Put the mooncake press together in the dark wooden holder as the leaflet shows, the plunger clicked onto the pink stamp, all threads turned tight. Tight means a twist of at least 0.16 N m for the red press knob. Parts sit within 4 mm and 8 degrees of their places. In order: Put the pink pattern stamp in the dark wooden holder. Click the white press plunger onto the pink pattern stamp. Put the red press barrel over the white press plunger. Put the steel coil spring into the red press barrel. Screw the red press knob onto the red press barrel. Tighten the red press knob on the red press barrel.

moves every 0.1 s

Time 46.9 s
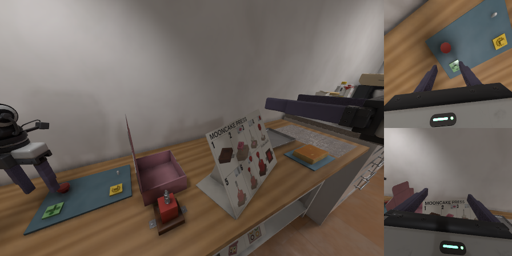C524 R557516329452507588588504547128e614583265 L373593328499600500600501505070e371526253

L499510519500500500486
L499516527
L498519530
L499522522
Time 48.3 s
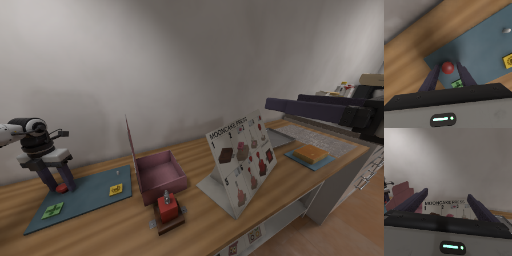C524 R557517329452507588588504547128e614583265 L373608342500600500600500505055e379532268

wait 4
L500500500500500500492
hold
hold
L502491499
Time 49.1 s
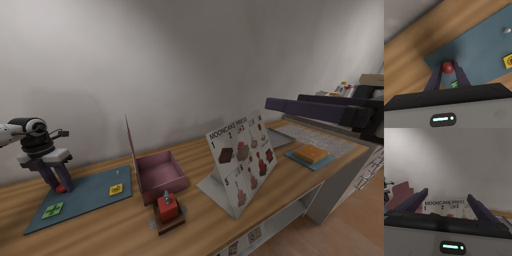C524 R557517329452507588588504547128e614583265 L373607342500600500600500505038e379532268

L506481497
L519477491500502500500
L532479484500504500500
L539479481499504500500e493487484
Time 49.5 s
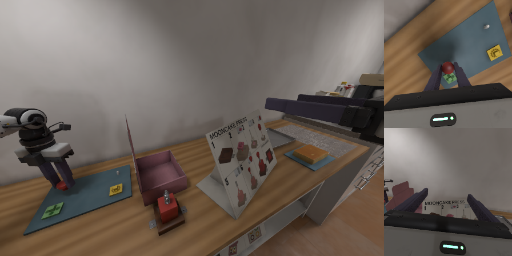C524 R557516329452507588588504547128e614583265 L383597337499600501600501501038e377527263

L543479480499504499500e496486488
L544479479499504499500
L543479479499504499500
L543479479499504499500
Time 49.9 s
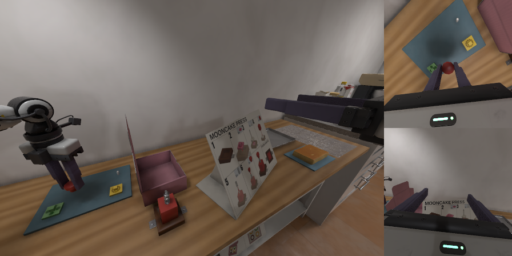C524 R557517329452507588588504547128e614583265 L402588328499600501600501495038e375522258

L544480479499504499500
L544479479499504499500
L544479480499505499500e508485503
L543479480499505500500
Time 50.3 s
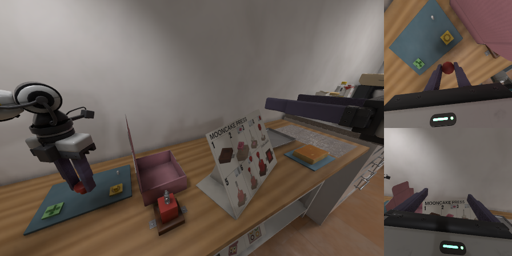C524 R557516329452507588588504547128e614583265 L421579318499600500599501488038e377517258

L543479480499504500500
L544479479499504499500
L544480479500504499500
L543480480500504499500e517481508
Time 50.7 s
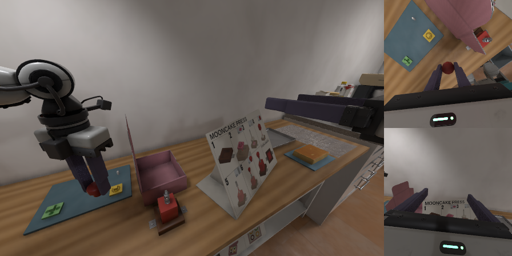C524 R557516329453507588588504547128e614582265 L441569309499600500598501482038e382510261

L543479480499505499500e520479508
L543479480499505499500e522479509
L543480480500504500500
L545481484500504500500
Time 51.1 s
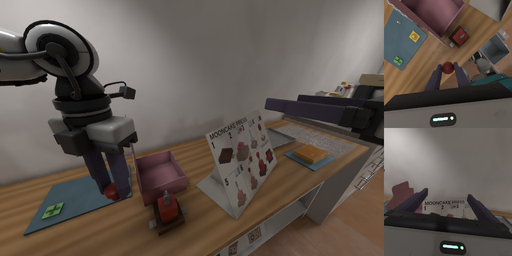C524 R557517329453507588588504547128e614583265 L460560300499600500597501475038e393500265

L546484492500505499500
L541495510499506499500
L534506527499506499500
L524513537500505499500
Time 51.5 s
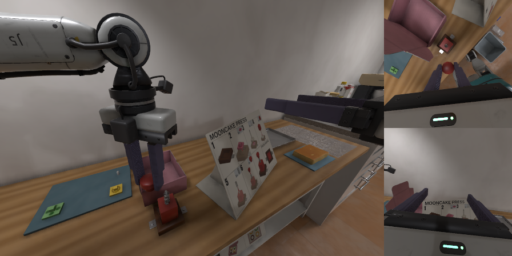C524 R557517329453507588588504547128e614583265 L477559306499600499594500467038e408497274

L514516539501504499500e521509518
L507514531501503499500
L503509521501502500500
L501504511
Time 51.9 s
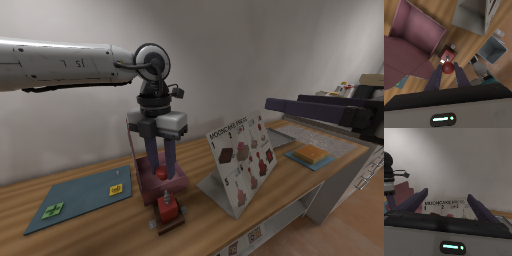C524 R557517329453507588588504547128e614583265 L480564318500600499593500463038e416500280

hold
L499500501501500500500
hold
hold
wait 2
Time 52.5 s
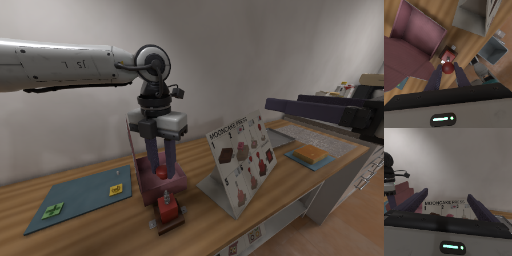C524 R557517329452507588588504547128e614583265 L480565318500600500593500463038e416500280

L500509500
L500519499
L500525499
L500526500500500499500
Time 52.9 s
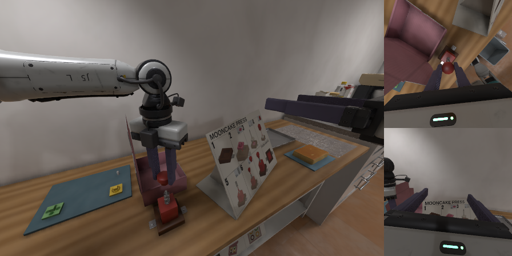C524 R557517329452507588588504547128e614583265 L480572318500600500593500463038e415503282

L500521500
L500514500
L500509500
L500507500
